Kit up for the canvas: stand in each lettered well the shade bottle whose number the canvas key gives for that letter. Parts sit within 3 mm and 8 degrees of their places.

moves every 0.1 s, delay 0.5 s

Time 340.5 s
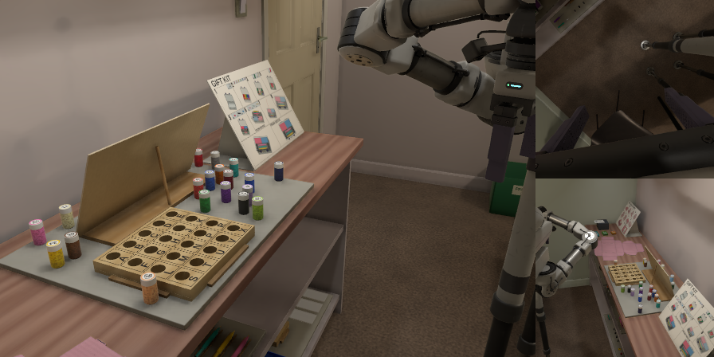C524 R580559393501600500571500570110e544526472

hold
R500497500
R500491500e500491500
R500482500e500482500
R500475500e500476500
R500472500e501475500
R500474500e501476500
R500478500e500478500
R500481500e499479500
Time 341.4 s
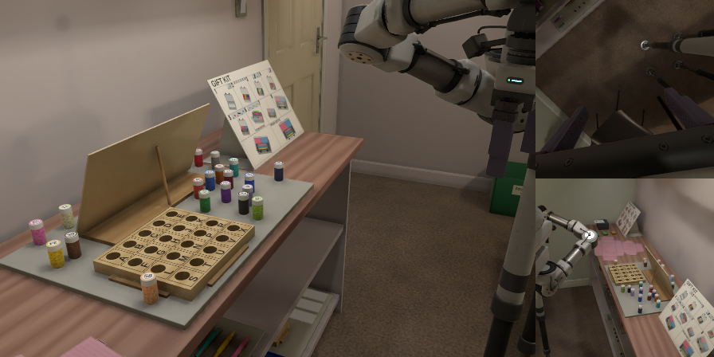C524 R580556393501600500571500570110e544524472

R500485500e498481500
R500492500e499489501
hold
hold
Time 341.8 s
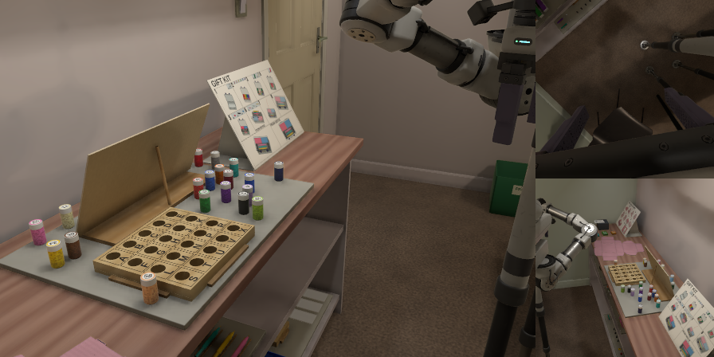C524 R580545393501600499571500570110e544514472

hold
hold
hold
B502503504
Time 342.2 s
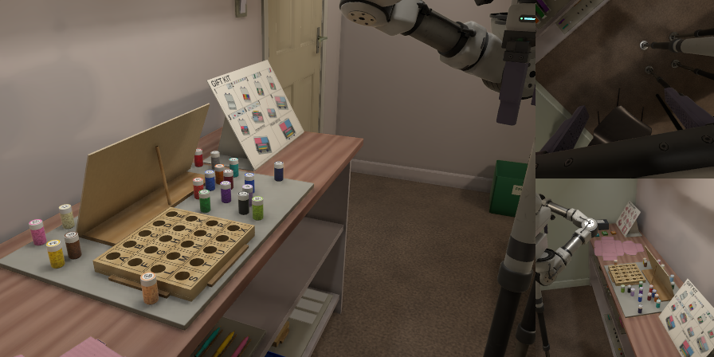C524 R580541393501600500571500570110e544507472

B506509511
B511516519
B516523526
B519529533
B522534540
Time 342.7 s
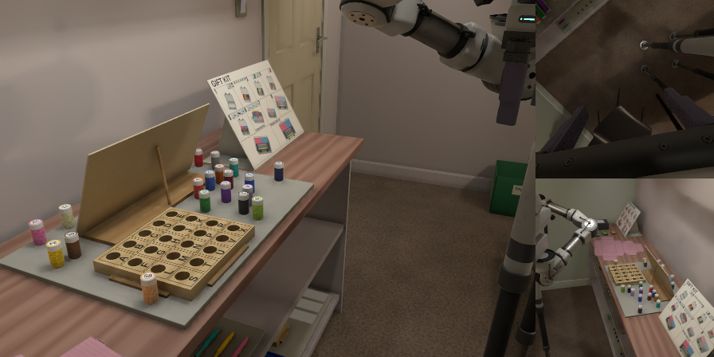C524 R580540393501600500571500570110e544507472

B525538545
B527542549
B528544551
B529545552
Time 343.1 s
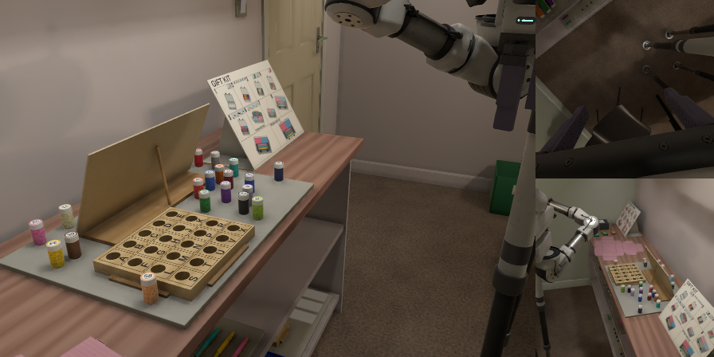C524 R575540387501600500567500574110e536507465

B529545552
B528544552
B527542550
B525539546
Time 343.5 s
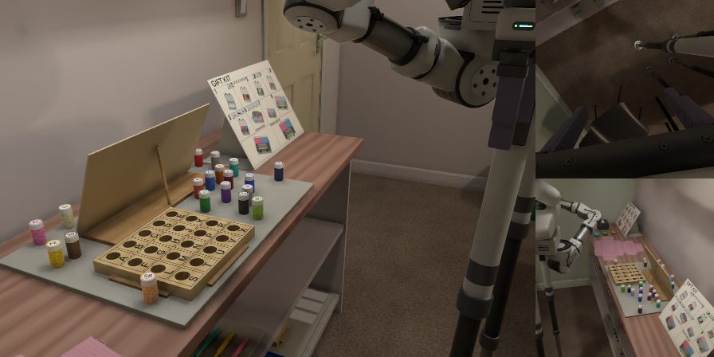C524 R565540371501600500557500582110e517507445

B523535541
B520530535
B516524528
B512518521
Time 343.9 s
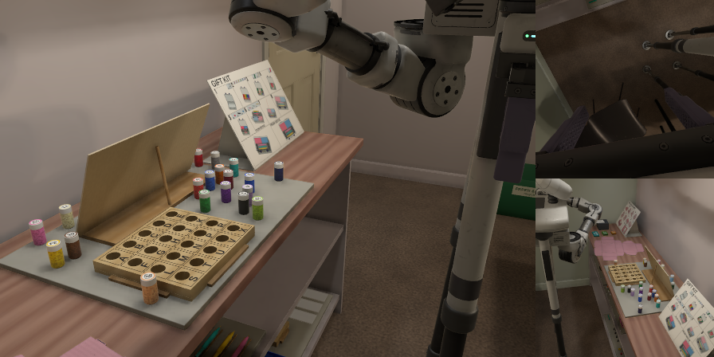C524 R556540354501600500546500589110e498507418

B507511513
hold
hold
hold
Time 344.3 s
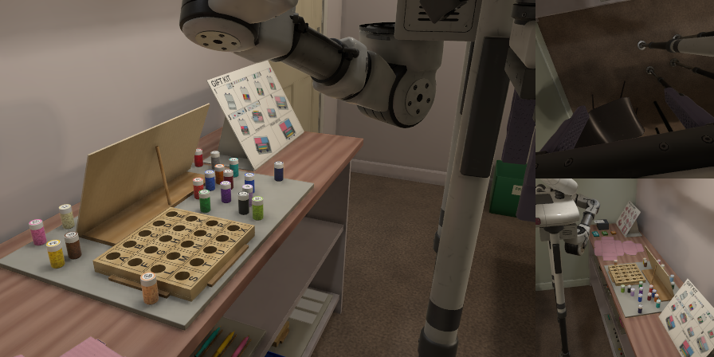C524 R551541336501600500534500594110e485507395

hold
hold
R495499506500500500460
R488497514500501500460
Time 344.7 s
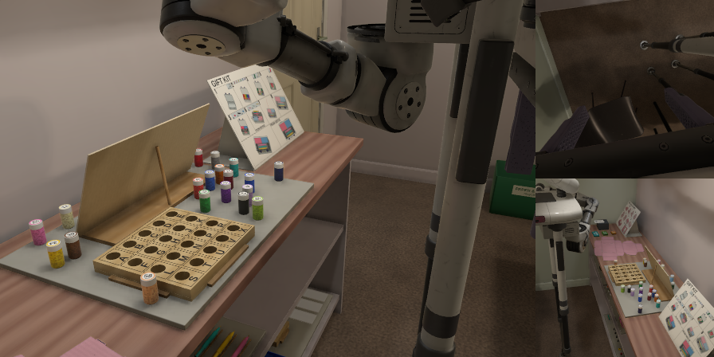C524 R550541332501600500531500595110e481507386

R478496526500502500460
R469496536500503500460
R465496543500505500460
R464496545501507501460
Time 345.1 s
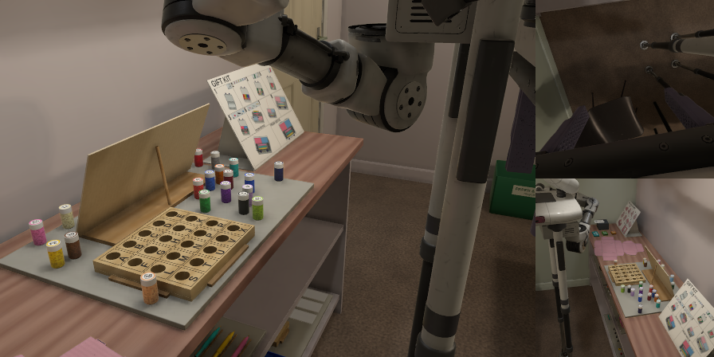C524 R550540332501600500531500595110e481507386

R464497545501508501473e477510548
R464499546501508501500e481504558
R465501547501508500500e486499566
R466501548501509501500e490500568
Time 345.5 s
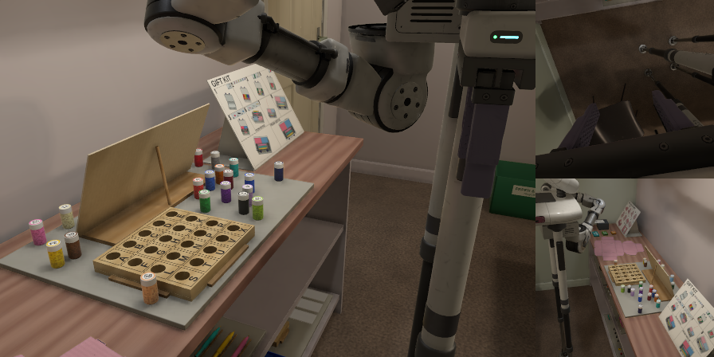C524 R542539341501600499533500594078e474508396

R467503548501509501500e496501572
R467505548501508501500e504499578
R468507549501508500500e512500579
R470508549501508500500e519501579
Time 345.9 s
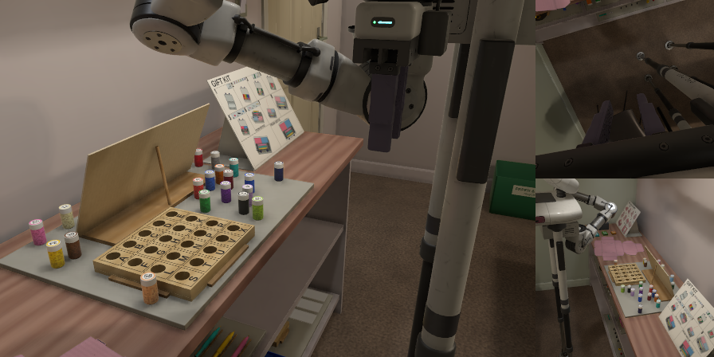C524 R525538362500600500544501590036e464511417

R471510549502508500500e526503578
R472511549501508501500e532506574
R473513550501509501500e540507572
R474515550501509501500e549504569
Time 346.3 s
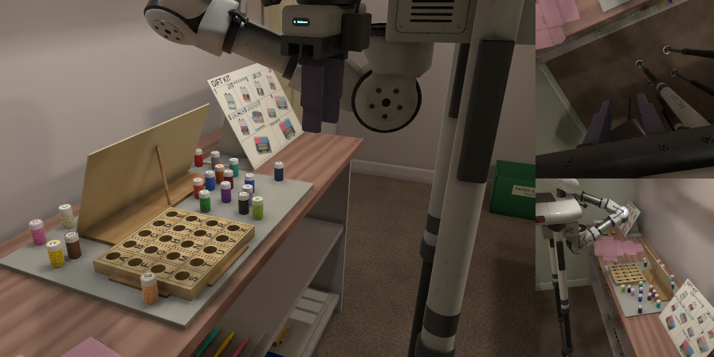C524 R512540381499600500554501584036e463511447

R476517550501508501500e555505563
R477518550501508501500e561503556
R479520550501508500500e562506548
R480522550501509500500e563506541
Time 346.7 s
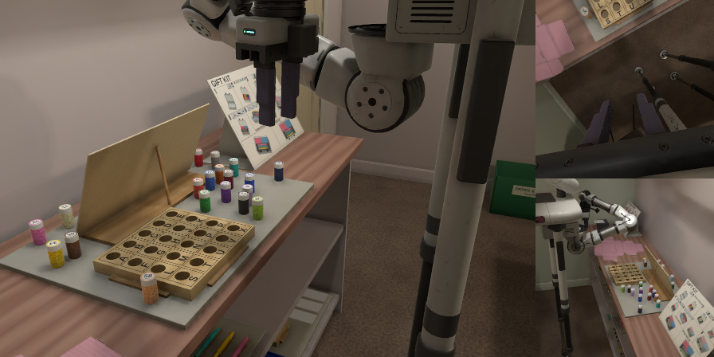C524 R500544401498600501564500577036e472513479

R483524550501509501500e562507533
R484525550501508501500e559509527
R487527549501508501500e552515521
R488529548501508501500e552509515
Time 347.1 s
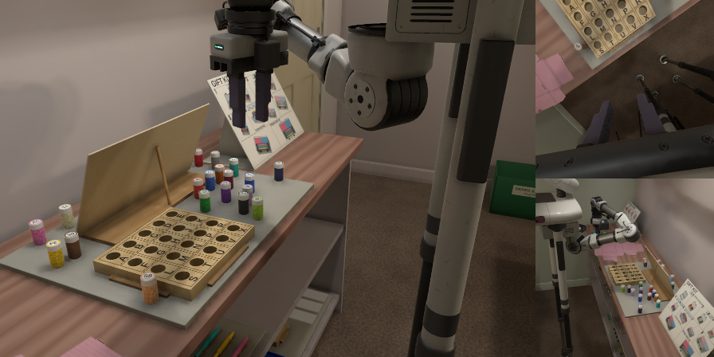C524 R491550419498600502571500570036e494515505

R491532547501508501500e550511512
R494533547501508501500
R497534545501509501500
R499536544501509500500
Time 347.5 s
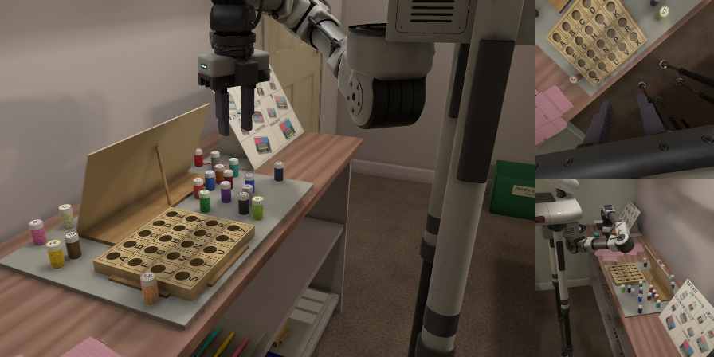C524 R483561441498600503580500560036e519518519

R502538542501508500500
R506539541502508501500
R511540538502508501500
R516541535501507500500
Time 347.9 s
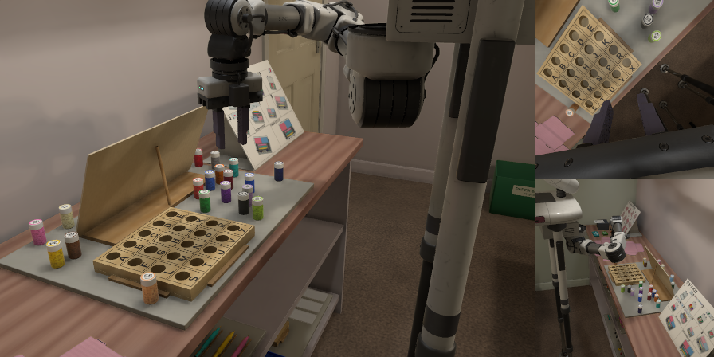C524 R480574461497600504586500550036e539525525

R521540529500505500500
R523536523
R520526515
R514516509
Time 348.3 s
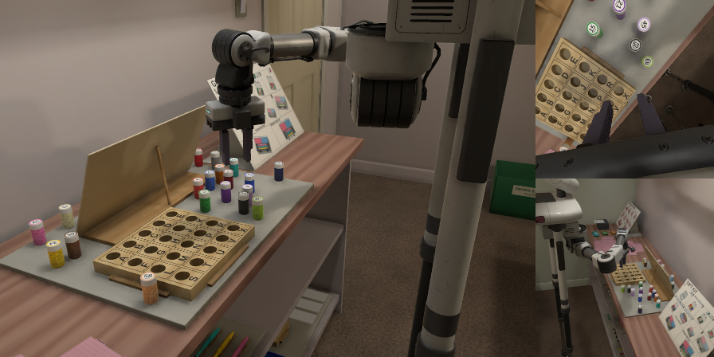C524 R481590478498600506592500540036e554536527

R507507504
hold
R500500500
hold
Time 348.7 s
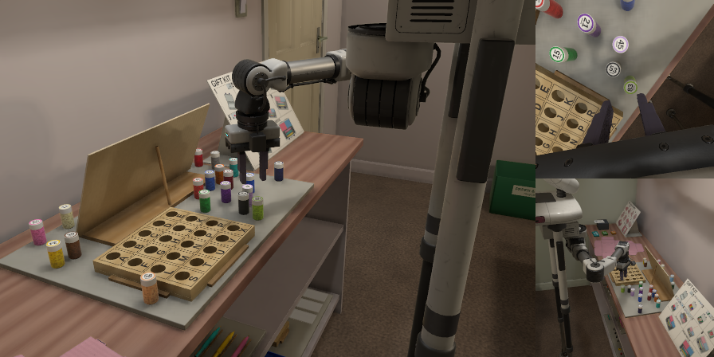C524 R488604488498600506594500534036e571545524

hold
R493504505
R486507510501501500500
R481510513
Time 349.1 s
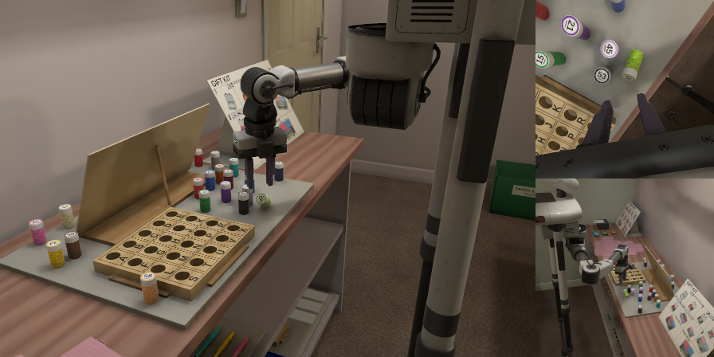C524 R492608491498600506594500534036e577546522

R481511514e485507505
R483510512e488509504
R487507510
R493503505
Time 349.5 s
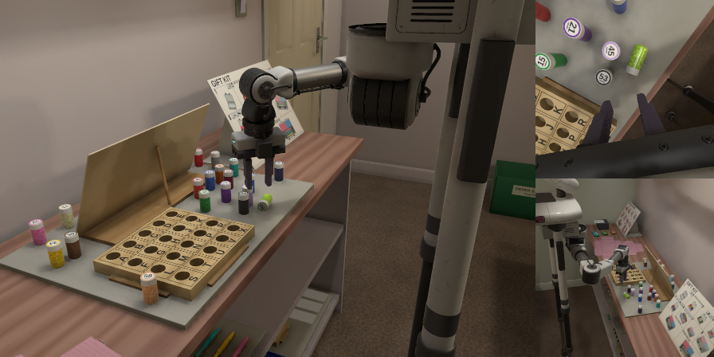C524 R491609491498600506594500534036e576547522

R497502502
hold
R500500500
hold
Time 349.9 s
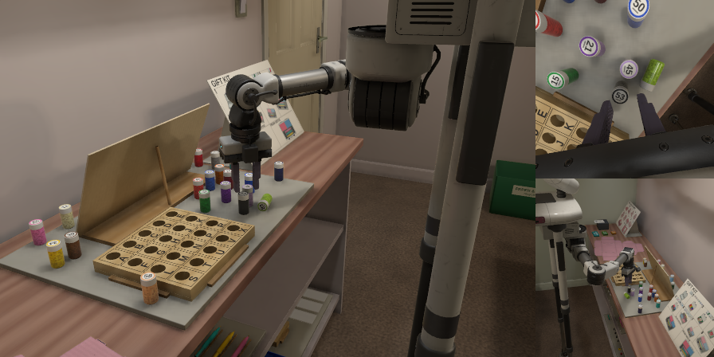C524 R483613497498600507594500533036e570549524

hold
hold
R501500500
hold
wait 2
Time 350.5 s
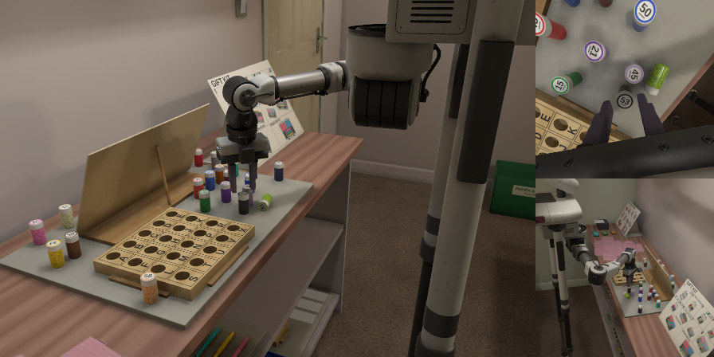C524 R482614498498600507594500533036e568550525

R500505500
R499510500
R499515500
R499515500500500500484
R500511500
R500506500
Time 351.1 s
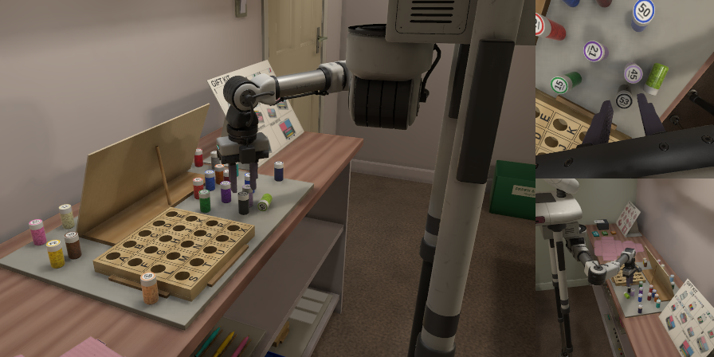C524 R482614498498600507594500533036e569550524

hold
hold
hold
hold
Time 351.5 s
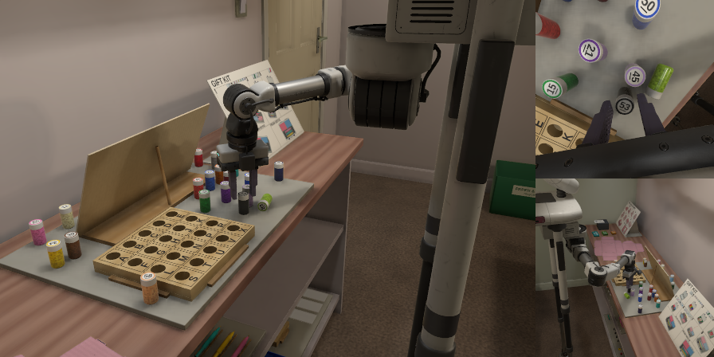C524 R482619498498600507594500533036e568552524

R500500500500500500492
hold
hold
R497490499500499500500
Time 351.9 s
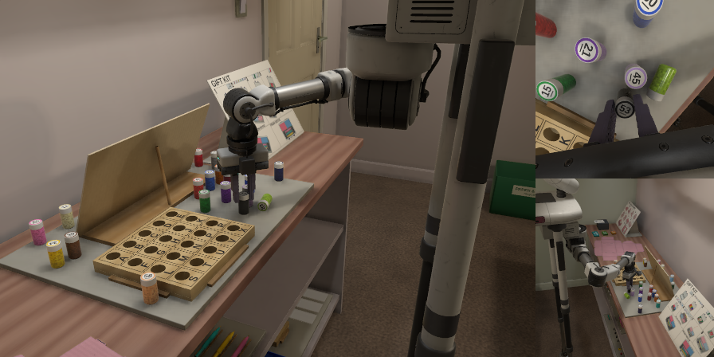C524 R482621498498600507594500533025e568553524

R493480497500498500500
R486470493500497500500
R478466489500495500500e474487506
R469467484500493500500
R462473480500492500500
R455484477500490500500
R450495475500489500500
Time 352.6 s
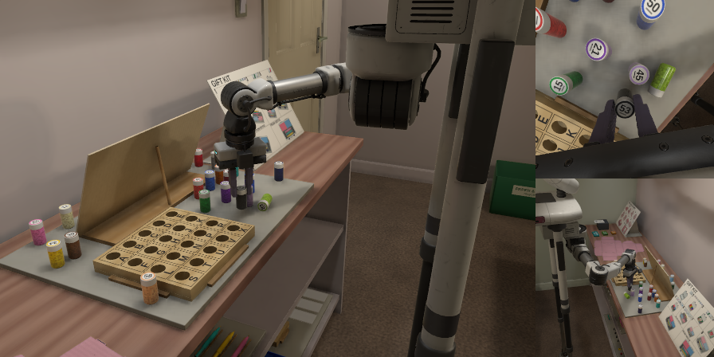C524 R480615497498600507594500535025e567551525

R448505474500489500500
R449511474500489501500
R454517476500490501500
R461520480500491501500
